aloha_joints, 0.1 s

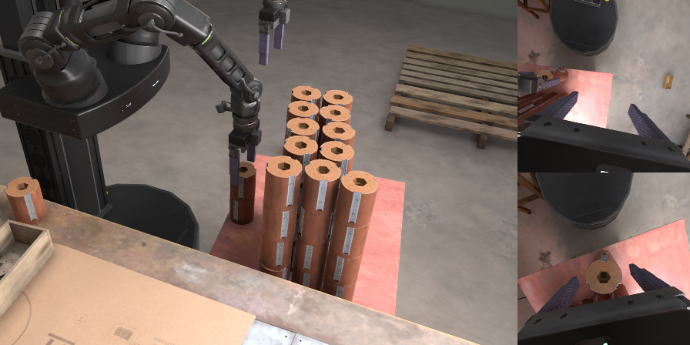R joints -13 62 8 96 -46 38 58, 482 8 185, -1 0 -100, 0 100 0, 110. L joints -6 11 -12 114 -22 56 6, 449 280 423, 0 0 -100, 0 100 0, 110. Torso joints 532. Camera 938 -1107 1101, -27 74 -61, 93 37 4
[-0.098, 0.185, -0.205, 1.983, -0.379, 0.975, 0.111, 1.00, -0.226, 1.087, 0.145, 1.677, -0.805, 0.664, 1.014, 1.00, 0.532]

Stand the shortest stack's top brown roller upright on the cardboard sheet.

[-0.098, 0.185, -0.205, 1.983, -0.379, 0.975, 0.112, 1.00, -0.221, 1.154, 0.124, 1.641, -0.833, 0.626, 1.028, 0.85, 0.532]
